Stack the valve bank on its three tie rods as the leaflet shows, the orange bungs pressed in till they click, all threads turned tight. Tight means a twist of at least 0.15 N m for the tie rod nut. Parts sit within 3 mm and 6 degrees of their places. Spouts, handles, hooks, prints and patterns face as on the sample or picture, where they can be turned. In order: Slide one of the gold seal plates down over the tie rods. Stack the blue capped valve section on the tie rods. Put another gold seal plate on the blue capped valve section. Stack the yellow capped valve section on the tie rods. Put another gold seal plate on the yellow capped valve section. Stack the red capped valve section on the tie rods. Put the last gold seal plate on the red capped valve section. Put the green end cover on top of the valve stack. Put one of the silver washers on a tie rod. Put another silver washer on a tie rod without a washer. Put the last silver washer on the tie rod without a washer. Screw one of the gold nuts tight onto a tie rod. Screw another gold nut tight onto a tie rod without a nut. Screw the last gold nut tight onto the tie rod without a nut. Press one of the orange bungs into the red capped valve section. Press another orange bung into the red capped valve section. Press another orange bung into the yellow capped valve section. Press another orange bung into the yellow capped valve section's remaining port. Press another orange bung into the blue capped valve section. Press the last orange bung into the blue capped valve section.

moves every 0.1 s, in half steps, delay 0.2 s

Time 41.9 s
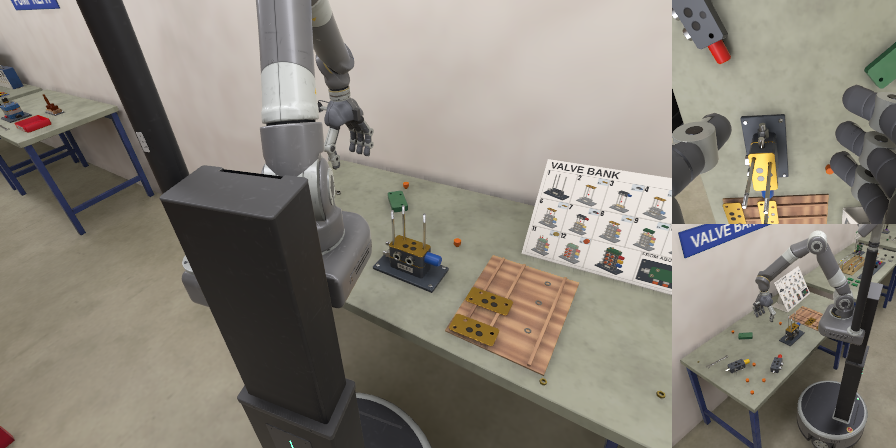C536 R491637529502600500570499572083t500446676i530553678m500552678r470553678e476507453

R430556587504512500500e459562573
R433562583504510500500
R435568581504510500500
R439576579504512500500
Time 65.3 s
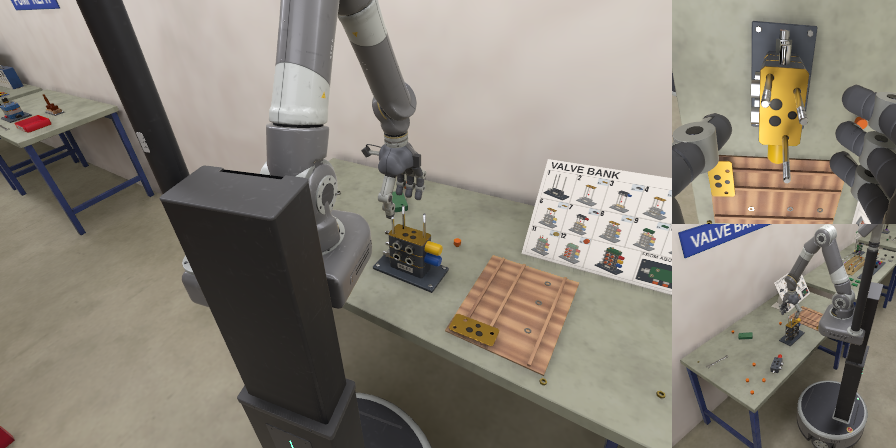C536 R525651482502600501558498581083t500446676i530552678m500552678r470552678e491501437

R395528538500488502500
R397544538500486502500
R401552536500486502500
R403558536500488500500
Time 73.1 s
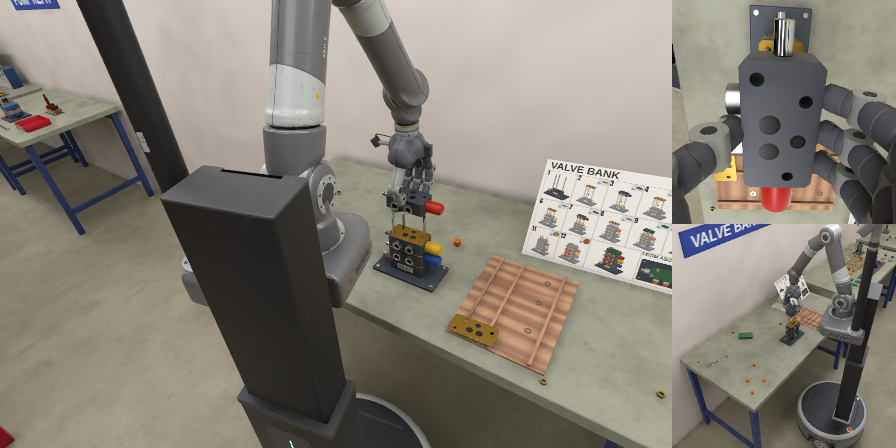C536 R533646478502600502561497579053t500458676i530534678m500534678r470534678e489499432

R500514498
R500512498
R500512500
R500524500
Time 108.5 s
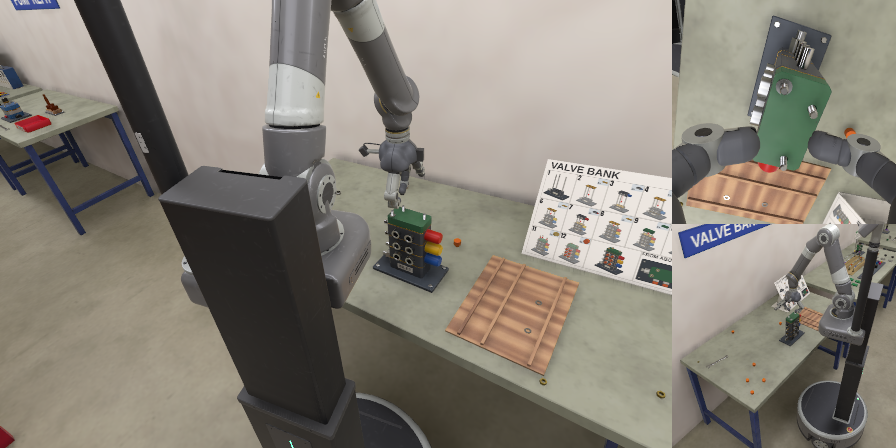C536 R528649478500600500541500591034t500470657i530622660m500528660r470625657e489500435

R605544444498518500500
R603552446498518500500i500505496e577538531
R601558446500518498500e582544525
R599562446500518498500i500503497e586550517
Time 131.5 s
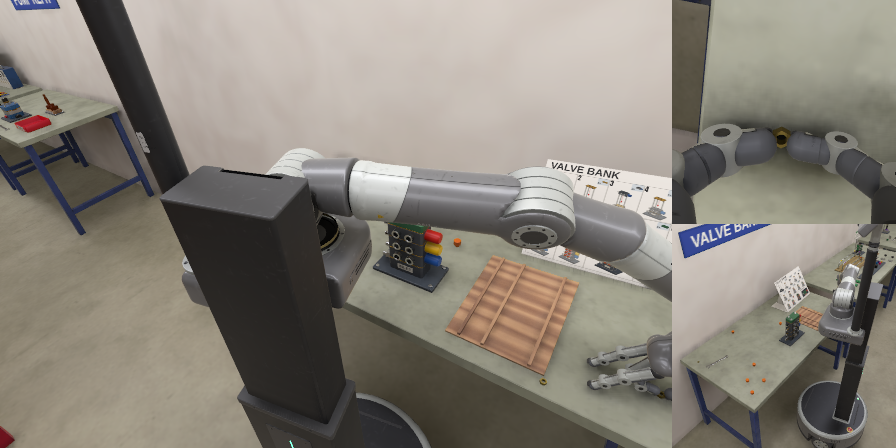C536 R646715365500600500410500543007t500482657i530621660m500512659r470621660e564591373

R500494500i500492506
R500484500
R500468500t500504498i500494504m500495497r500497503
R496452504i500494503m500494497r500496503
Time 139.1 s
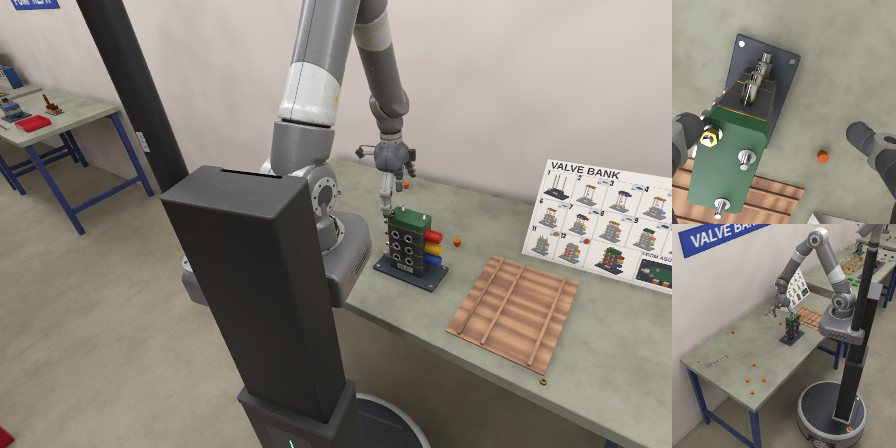C536 R524659498500600499536501593119t500421675i530623658m500564678r470623658e501508447

R538498509t500510501
R544500489t500512502
R543504467t500511501
R535502453t500512502
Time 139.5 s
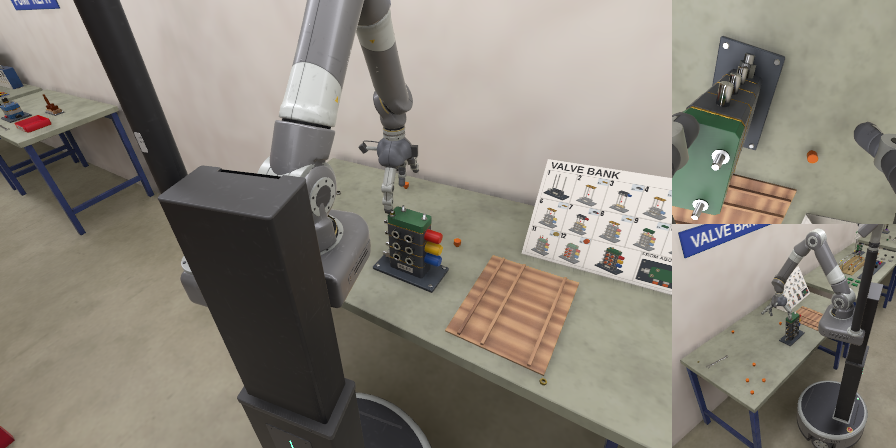C536 R526659502499600499539501592124t500421675i530625657m500567678r470624657e504510449

R525504448t500510501
R513506456t500505501
R505510470t500499500
R494514494t500497501
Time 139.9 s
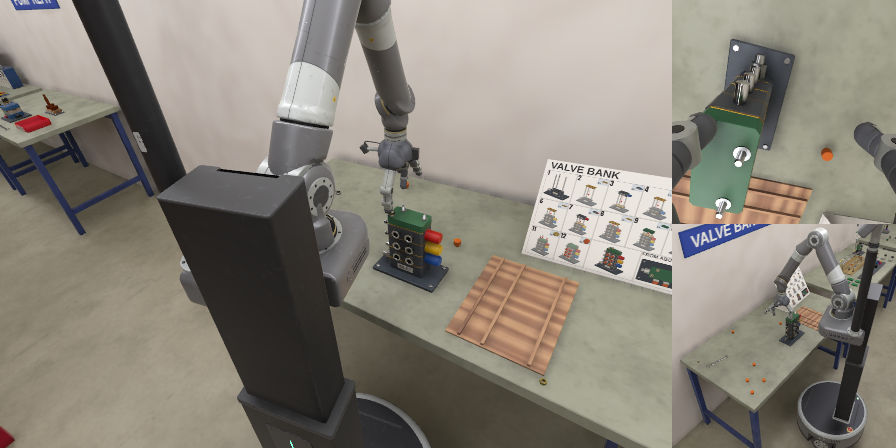C536 R526658497498600499544502590109t500435676i530625657m500567678r470624657e504509446

R482510522t500500501
R487504538t500502501
R503502542t500504501
R524502528
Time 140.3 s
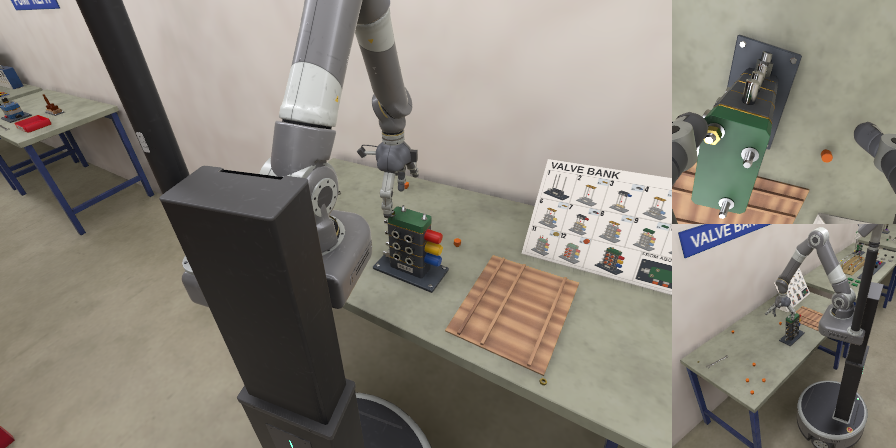C536 R524659497499600499539501592117t500427676i530625657m500568678r470624657e502508446

R538502507
R536500487
R529498469
R509498462t500499499
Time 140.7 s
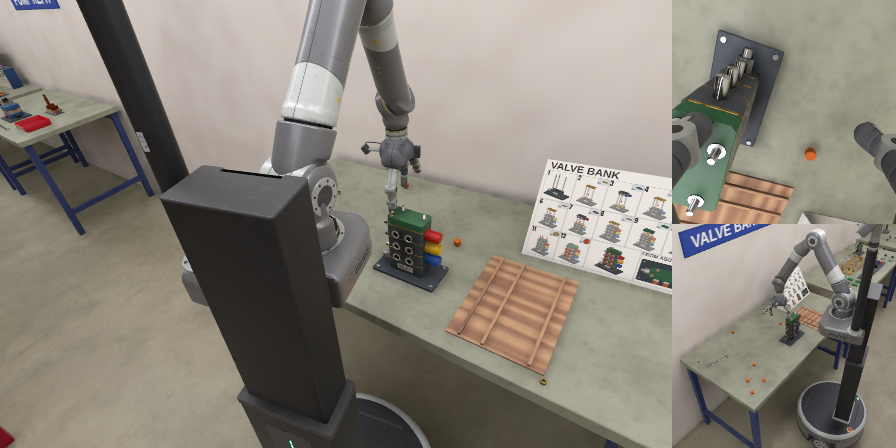C536 R529659502500600500537500593113t500431676i530625657m500568678r470624657e504510449

R487500462t500497499
R470502475t500496499
R464500493
R464500515t500497500
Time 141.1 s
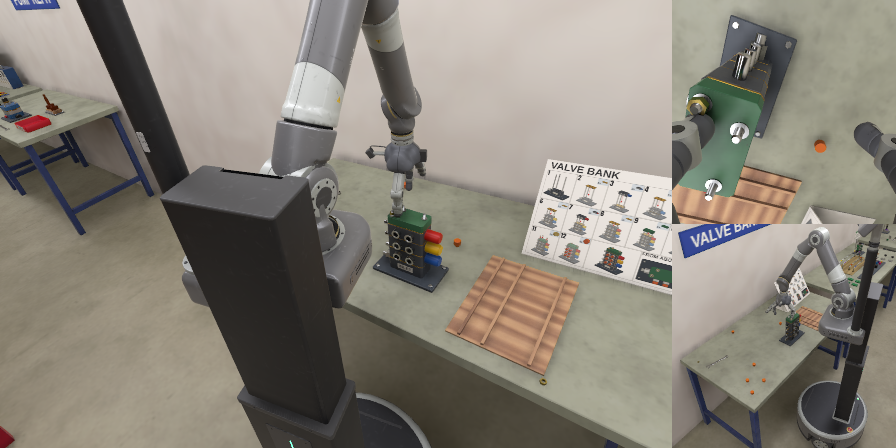C536 R530659494500600500536500593112t500432676i530625657m500568678r470624657e505509445

R470502529
R487502538t500503500
R505500540t500505501
R527500530t500506501
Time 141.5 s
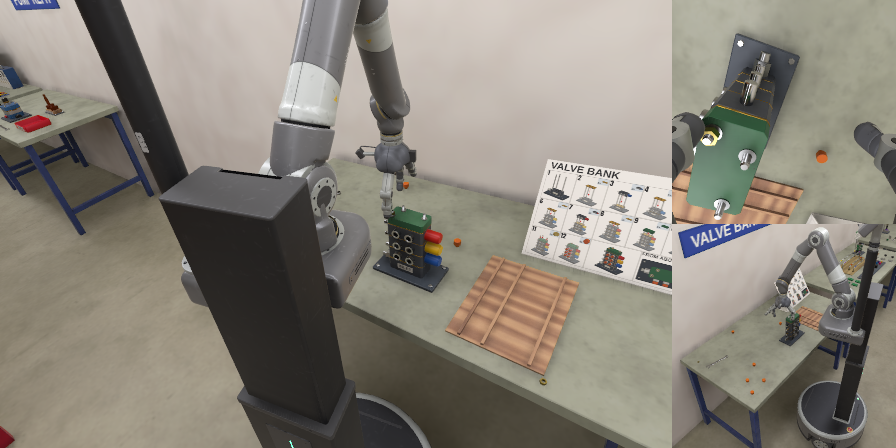C536 R524659497500600500536500593120t500425675i530625657m500568678r470624657e502508446

R538500509t500506501
R542500487t500505501
R539502467
R509500462t500500501
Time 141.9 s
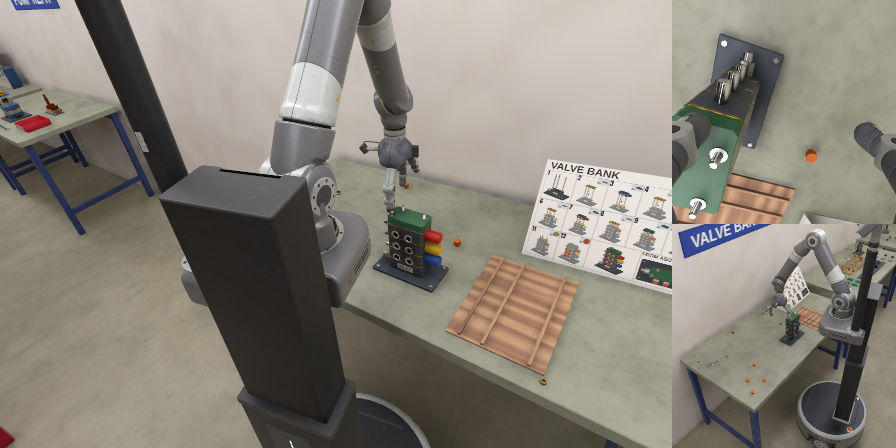C536 R528659502500600500538500593114t500430676i530625657m500568678r470624657e504510449

R483498466t500498500
R470500479
R466502495t500497499
R464502515
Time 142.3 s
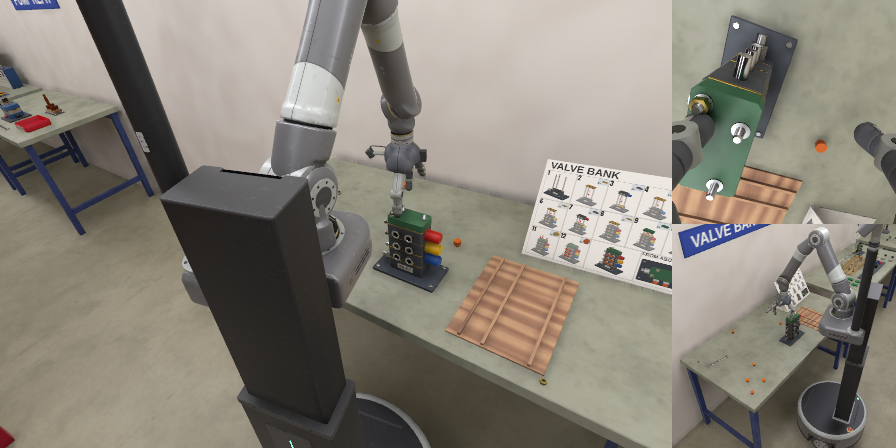C536 R530659494500600500536500593112t500432677i530625657m500568678r470624657e505509445

R470502529
R487500538
R505500542t500504500
R527500530t500505501
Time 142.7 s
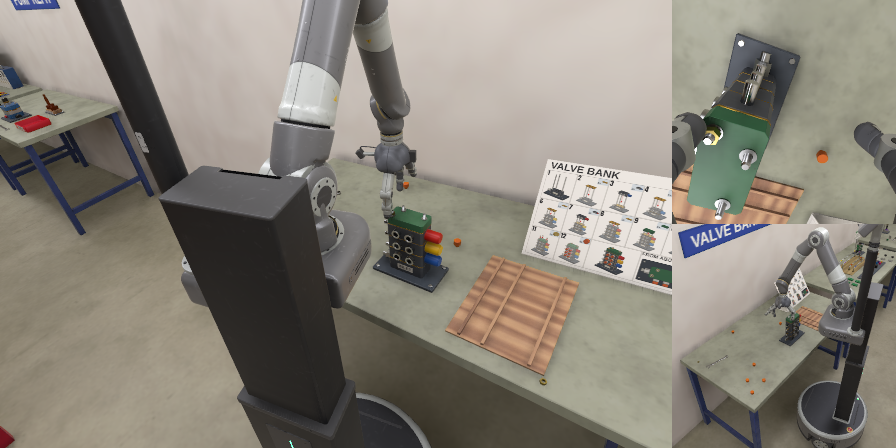C536 R524659497500600500536500593118t500426675i530625657m500568678r470624657e502508446

R538502511t500505501
R542502489t500504501
R535502469
R507500462t500499500
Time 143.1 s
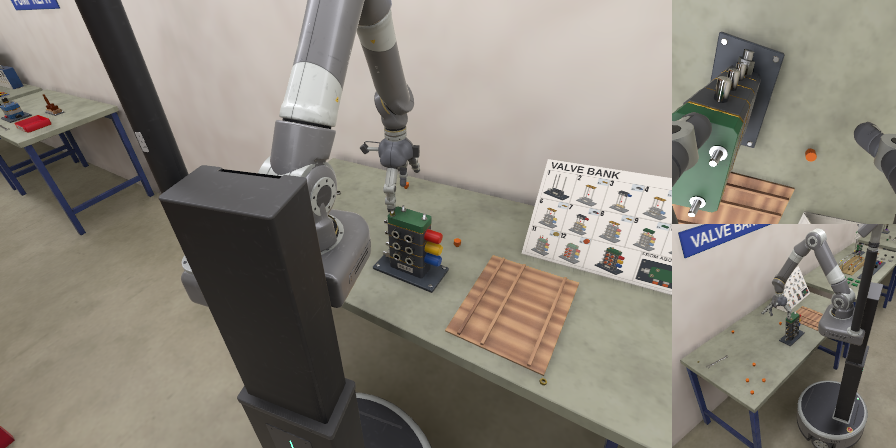C536 R529659502500600500537501593114t500431676i530625657m500568678r470624657e504510449

R483498464
R470500479
R466500497t500497499
R466502515t500498500
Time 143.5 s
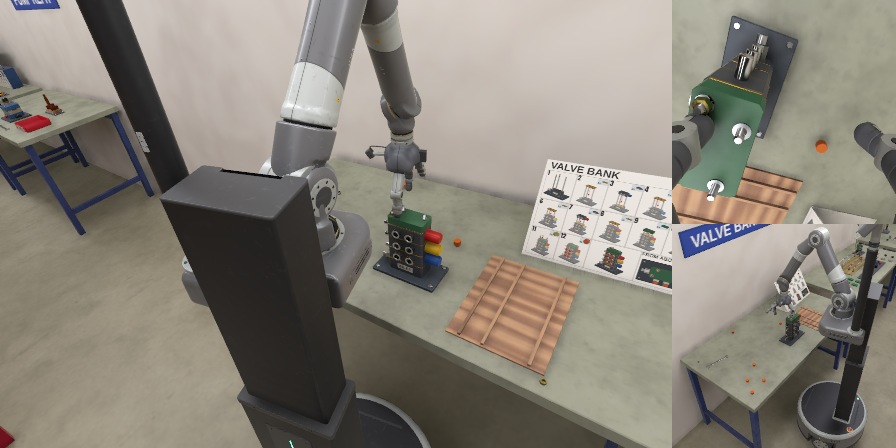C536 R530659494500600500536500593113t500432676i530625657m500568678r470624657e505509445

R470502529
R487500538t500503501
R507500542
R527500530t500504501
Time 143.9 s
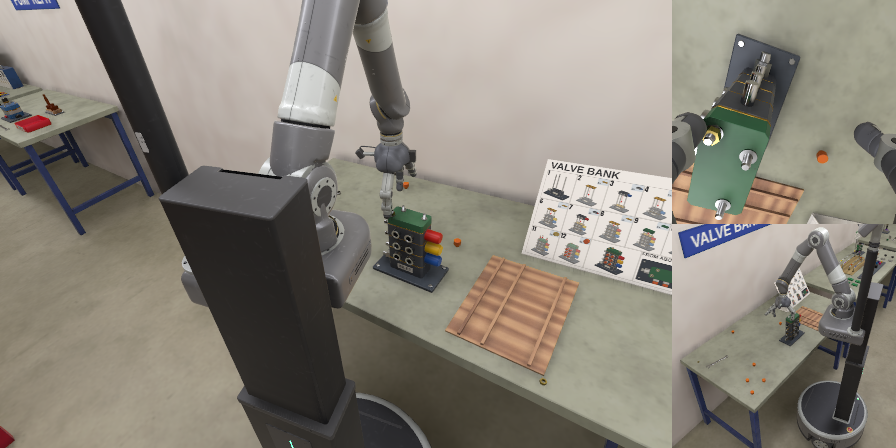C536 R524659497500600500536500593118t500426675i530625657m500568678r470624657e502508446

R538502509t500504500
R538502485t500503500
R530500471t500501500
R507498464t500499500
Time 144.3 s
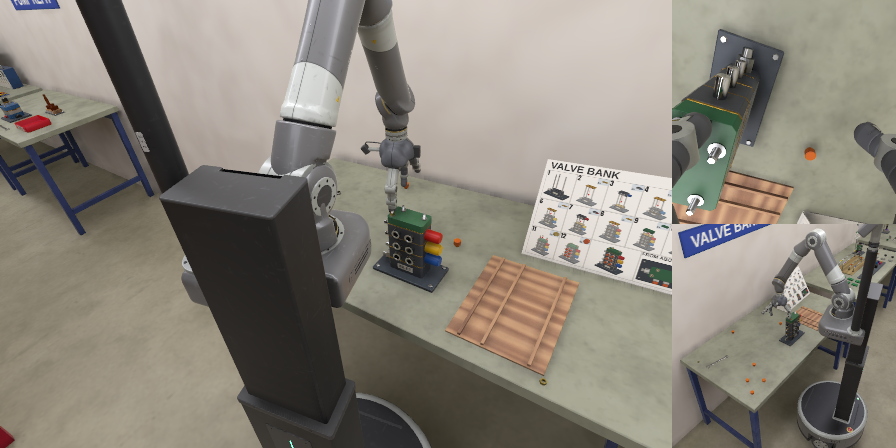C536 R529659501500600500537500593114t500431676i530625657m500568678r470624657e504510449

R485500462t500497500
R472500476t500497500
R466500491
R470502501t500498499
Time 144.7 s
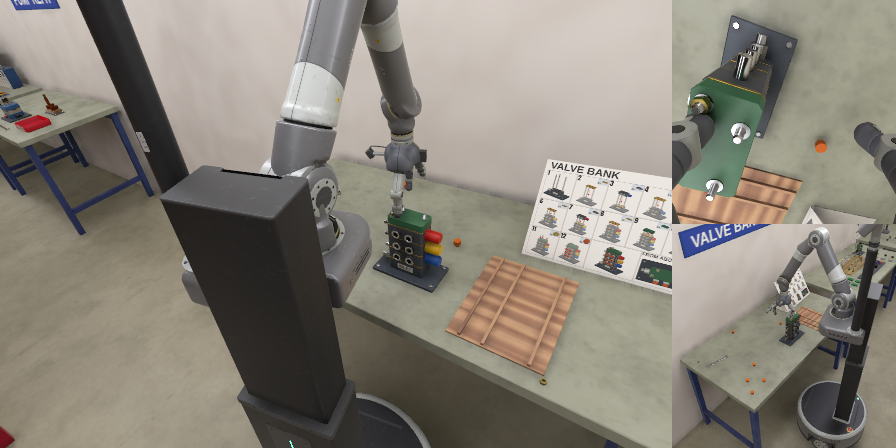C536 R530659494500600500536500593112t500432676i530625657m500568678r470624657e505509445

R480502500
R492500500
Rt500501500
hold
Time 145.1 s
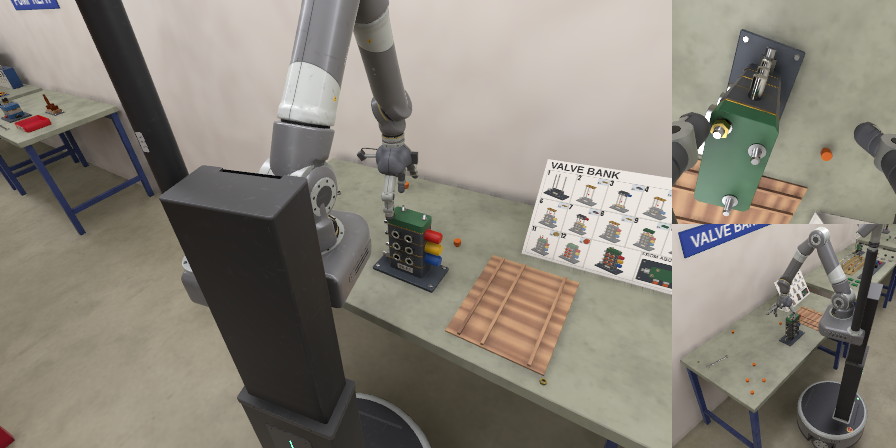C536 R525659493500600500536500593115t500429675i530625657m500568678r470624657e502507445

hold
R496500514
R494500528
R499500538
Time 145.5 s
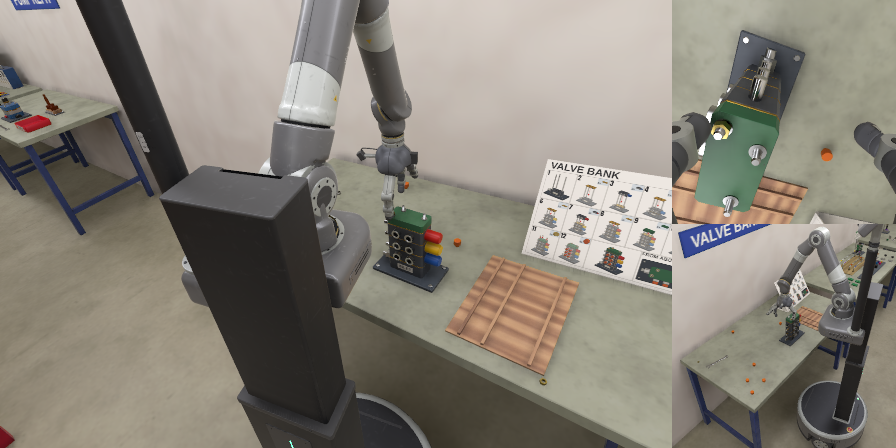C536 R525659494500600500537500593115t500430675i530625657m500568678r470624657e502507445

R509502540t500503501
R524502528
R538500507t500503501
R540500485
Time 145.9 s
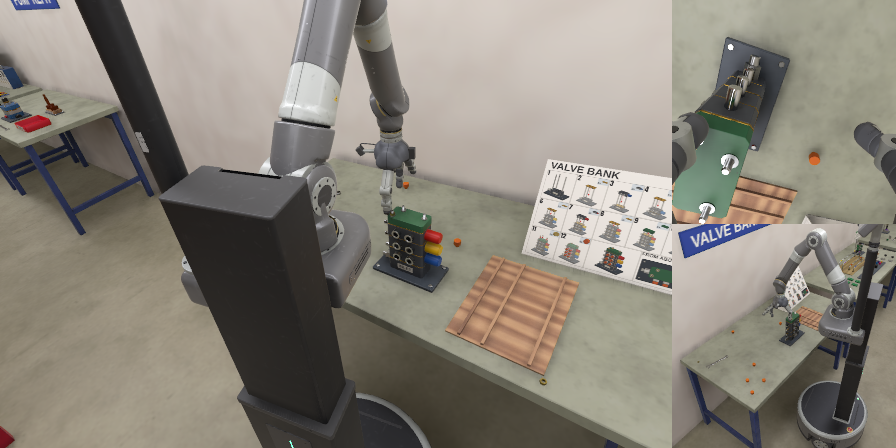C536 R525659501500600500537500593116t500429675i530625657m500568678r470624657e502509449

R531502469
R507500464t500499500
R485500464
R472500476t500497499
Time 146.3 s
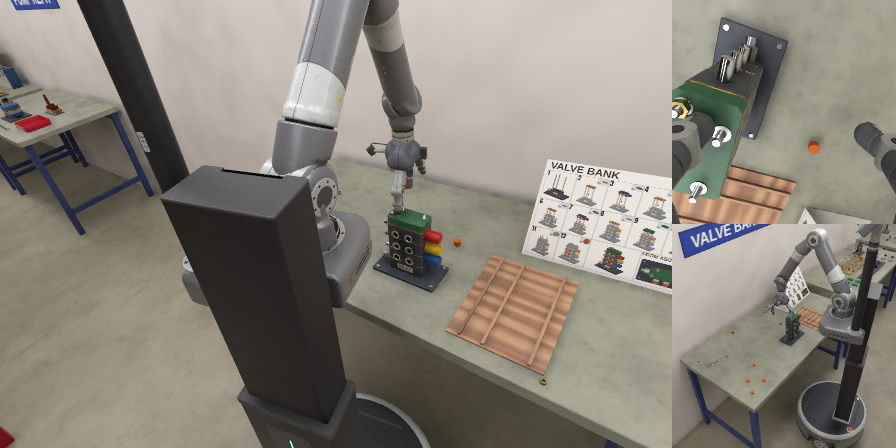C536 R532659498499600500537500593112t500432676i530625657m500568678r470624657e505510448

R466502493t500496499
R466502513e490498504
R472502526e494504510
R487500536e498508516
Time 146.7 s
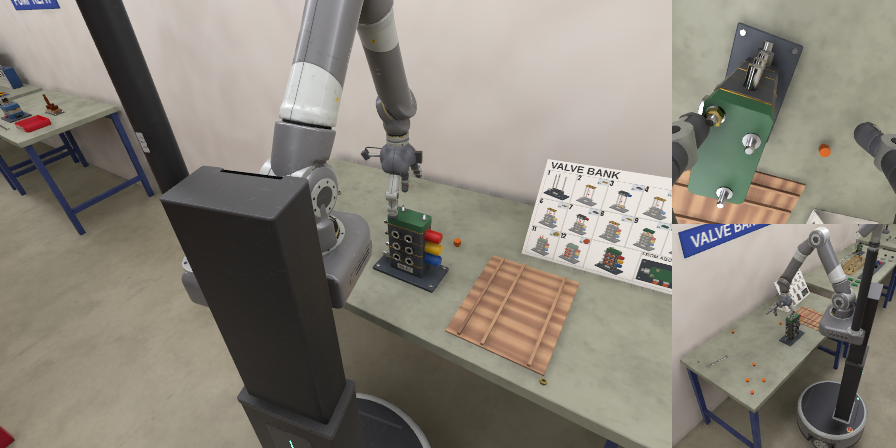C536 R527659494500600500536500593117t500427675i530625657m500568678r470624657e503508445

R505500540t500504501
R524502528t500505501
R536502509t500505501
R542500487t500505501
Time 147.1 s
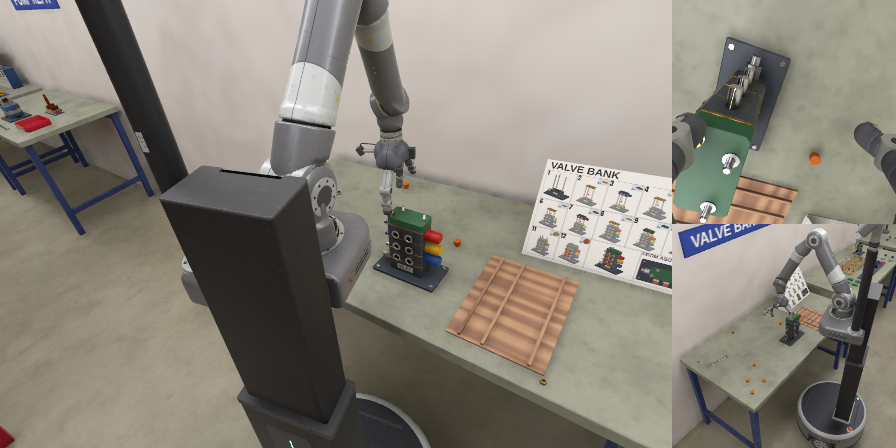C536 R525659501500600500537500593117t500427675i530625657m500568678r470624657e503509448

R539502469
R509500462
R483500464t500498500
R472500478
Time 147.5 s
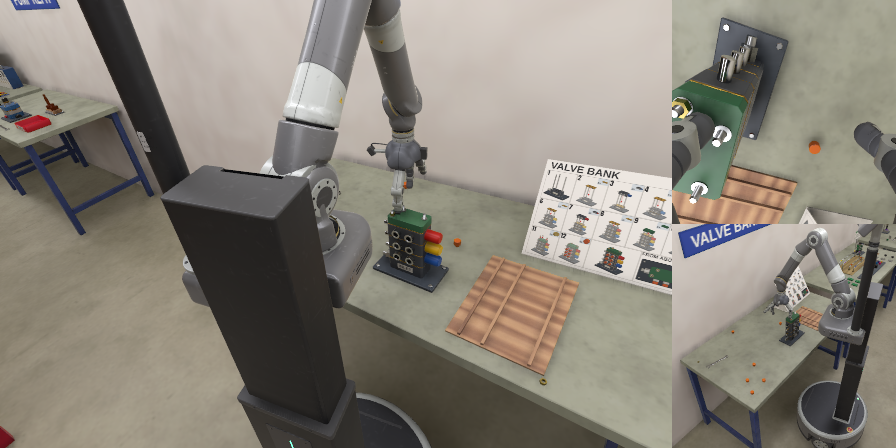C536 R532659498499600500537500593112t500432676i530625657m500568678r470624657e506510447

R468502495t500497500
R468502513t500498500
R472502526
R485502538
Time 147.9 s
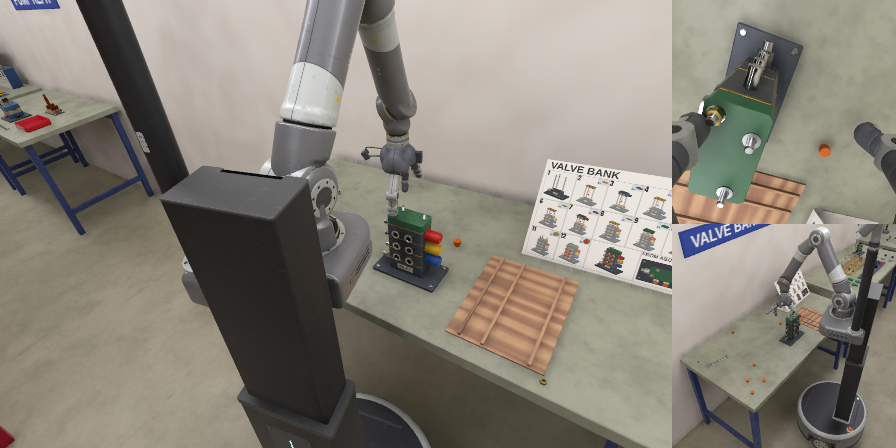C536 R527659494500600500536500593116t500428676i530625657m500568678r470624657e504508445

R503502540t500504500
R525500530t500505500
R538500509t500505500
R540500487t500503501
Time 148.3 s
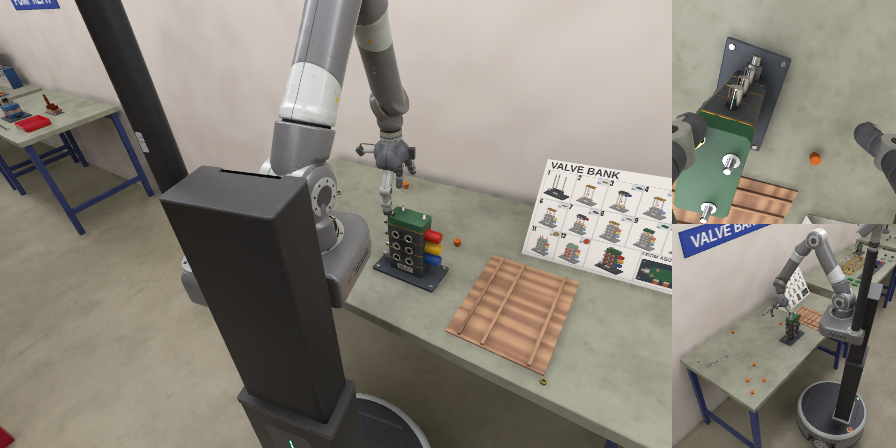C536 R525659501500600499537501593117t500428675i530625657m500568678r470624657e502509448

R532500471
R507500466t500499500
R483500466
R472500478t500498500
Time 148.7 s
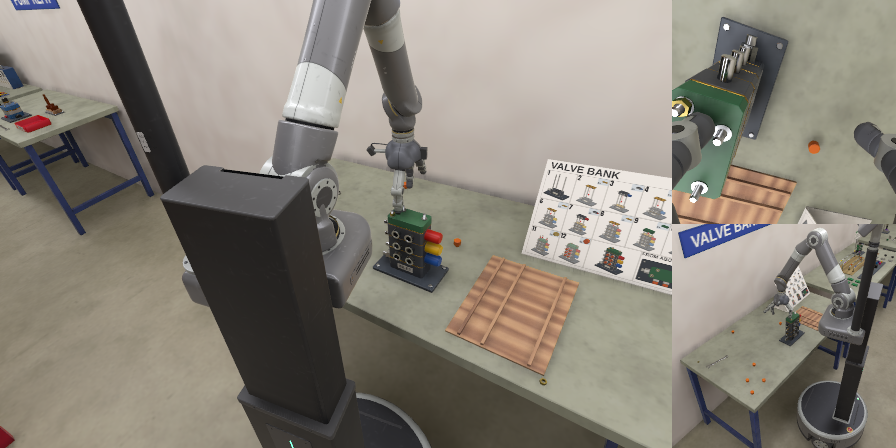C536 R532659498500600500537500593112t500432676i530625657m500568678r470624657e506510447

R466502493t500497500
R466502513t500498500
R472502526
R489502536
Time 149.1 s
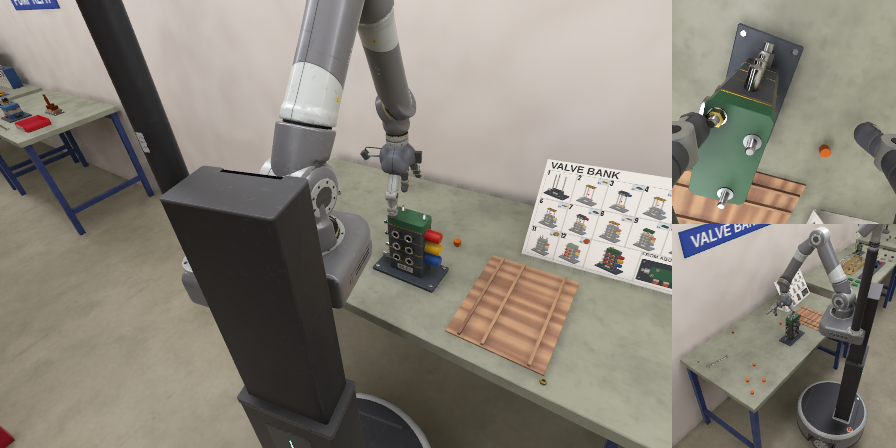C536 R526659494500600500536500593116t500428676i530625657m500568678r470624657e503508445

R507502540t500503500
R526500528
R536500509t500503500
R540500487t500502501
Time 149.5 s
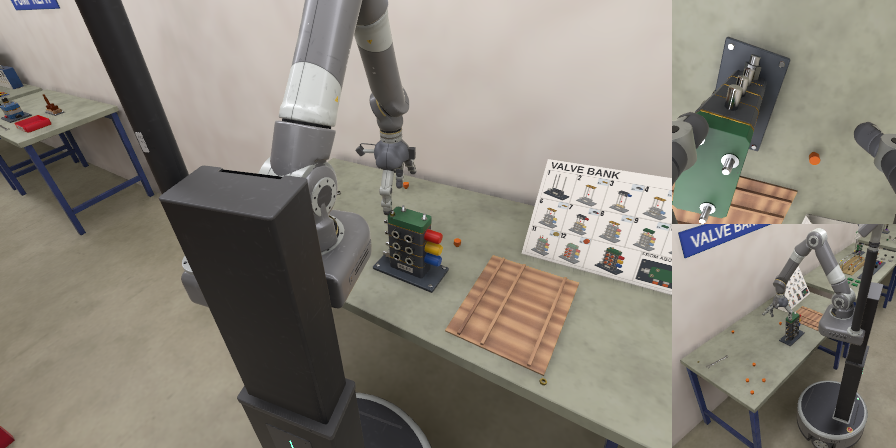C536 R525659501500600500537500593116t500428675i530625657m500568678r470624657e502509448

R545498469t500504501
R519500458
R485500460t500498500
R468500479500498498500t500498500
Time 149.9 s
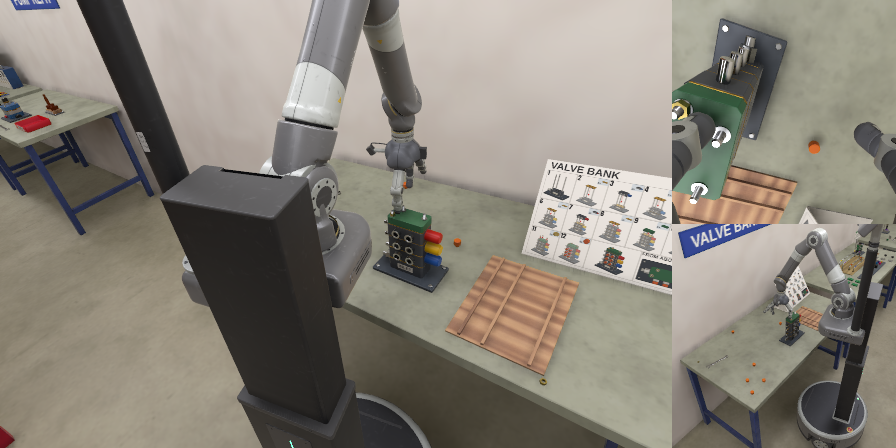C536 R532659498499600500538500593112t500432676i530625657m500568678r470624657e506510447

R468502495t500497499
R476502500t500499500
R482502498
R490500498
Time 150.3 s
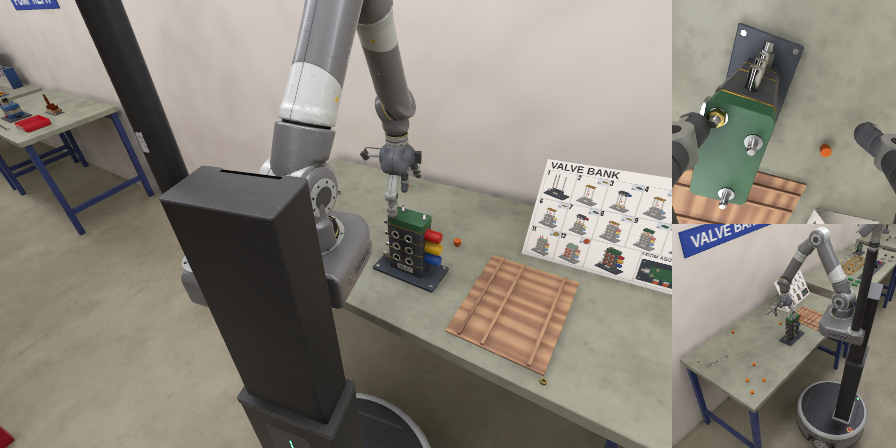C536 R527659493500600500536500593116t500428676i530625657m500568678r470624657e503508445

hold
hold
hold
hold
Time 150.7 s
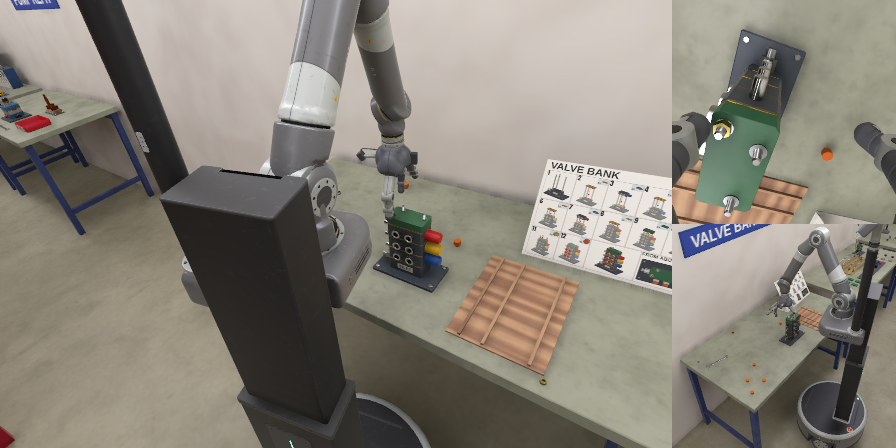C536 R525659493500600500536500593115t500429676i530625657m500568678r470624657e502507445

R500486498t500509500m500491500
R500472496500494500500t500513500m500487500
R496472486500472500500m500487500
R492480474500450500500m500487500
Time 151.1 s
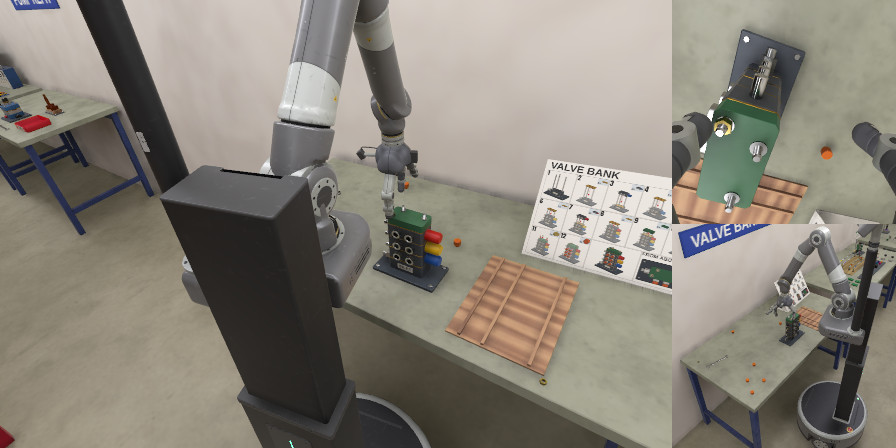C536 R525657493500600500536500593107t500433676i530625657m500563678r470624657e501507444

R489490466500436500500t500504500m500488497
R487498464500428500500t500505500m500488492
R487508466498426500500t500507500m500487485
R489514470498432500500t500509500m500488486
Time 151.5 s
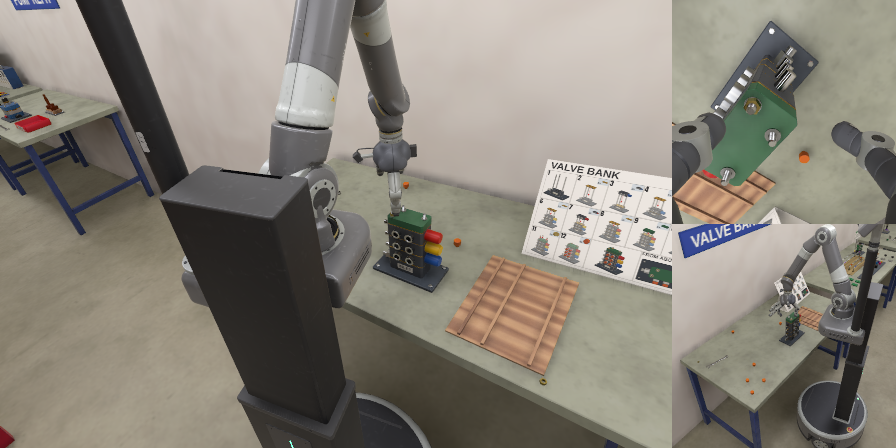C536 R523654487500600501496499600082t500442676i530625657m500547676r470624657e500503437

R494520480500450502500t500511494m500489491
R498520490500470502500t500512489m500490496
R500512496500488500500t500512485m500491499
Rt500512486
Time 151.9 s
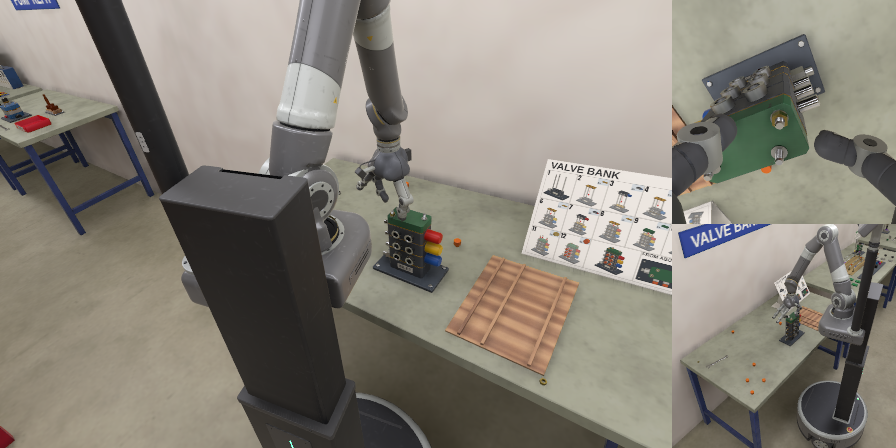C536 R521657481500600500453500588055t500453674i530625657m500531661r470624657e503503434

Rt500509491m500496500
R500500498500500500500t500507496
R500500500t500505500
Rt500505501
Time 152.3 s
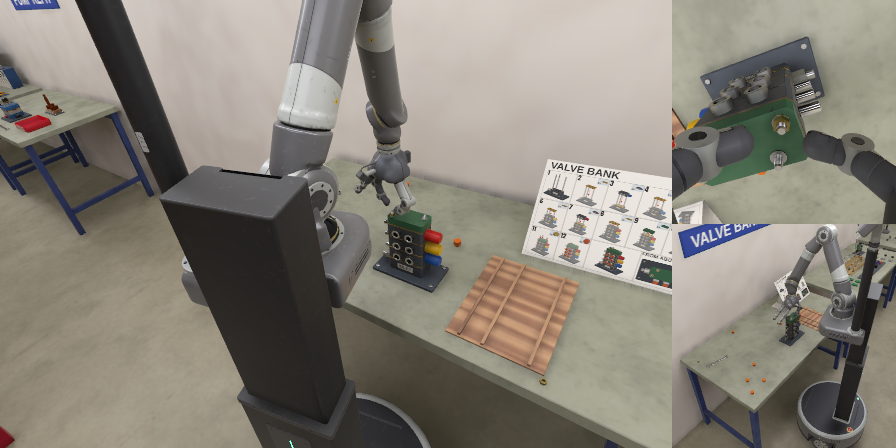C536 R521658481500600500450500587033t500467658i530625657m500523660r470624657e504504434

Rt500506501
Rt500504500i500499501m500497499r500499501
R500502500t500504500i500500499m500496500r500501500
R500512500500498500500t500504500m500495500
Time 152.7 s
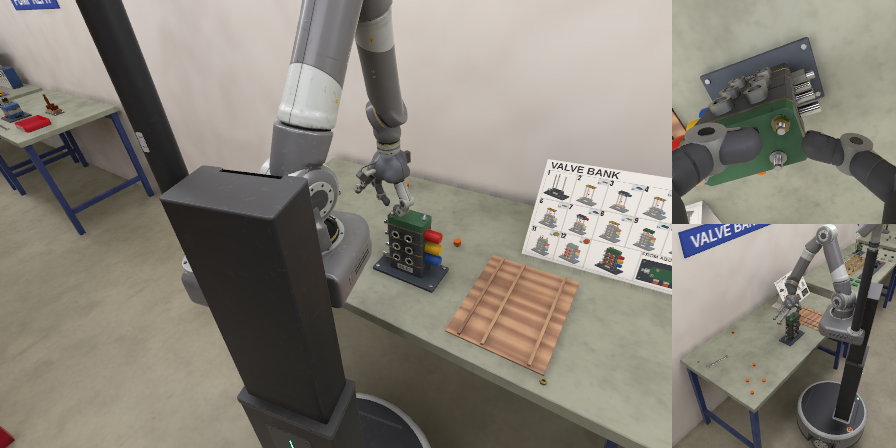C536 R521658481500600500450500587026t500473658i530625657m500523660r470624657e504504434

R500524500498494500500t500504500i500501499m500495500
R500522500t500504500m500495500
R500516500500496500500t500504500m500495500
Rt500504500m500495500
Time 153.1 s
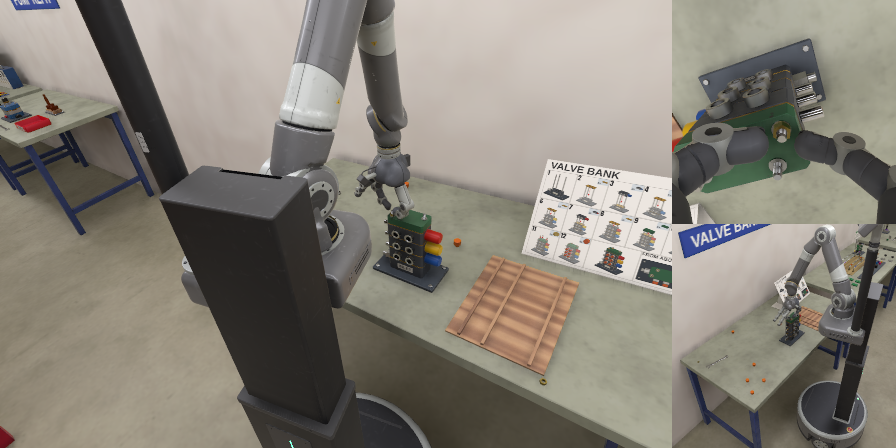C536 R521662481500600499448500585017t500477658i530625656m500517660r470624657e505505437

Rt500504500m500495500
Rt500505499m500495500
Rt500505499m500499500
Rt500502500
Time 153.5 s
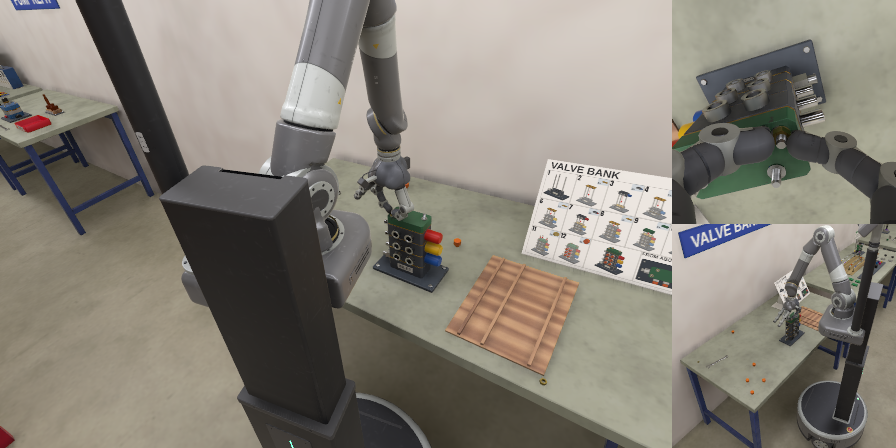C536 R521663481500600500447500585008t500481659i530625657m500512660r470624658e506506438

Rt500506496i500497503m500489494r500499501
Rt500512492i500493506m500479486r500495504
R500502500500506500500t500517488i500493506m500471479r500492507
R500500500500538500500i500492506r500492507
